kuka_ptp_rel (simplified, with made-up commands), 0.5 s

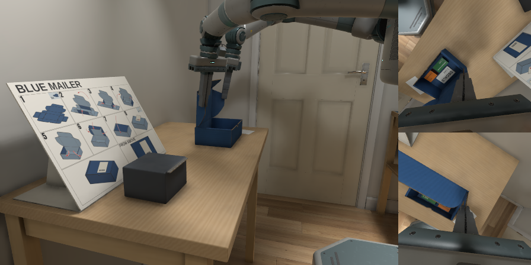R joints 110 24 -125 90 -79 58 39, 705 -147 929, 17 3 -99, 35 -94 3, 2. L joints 92 25 -96 82 -92 75 19, 728 99 927, 15 -10 -98, 63 78 2, 2. Torso joints 687. Base. Camera 441 1036 1055, 30 -92 -24, -95 -31 0

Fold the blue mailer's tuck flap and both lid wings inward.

R: PTP_REL {A1 -2.56, A2 -1.01, A3 0.87, A4 15.99, A5 -31.53, A6 5.28, A7 52.13}
R: GRIP(0.0)
L: PTP_REL {A1 -1.25, A2 1.85, A3 -3.43, A4 18.86, A5 -22.90, A6 -1.93, A7 48.79}
L: GRIP(0.1)
SET_torso({t1 -0.8})
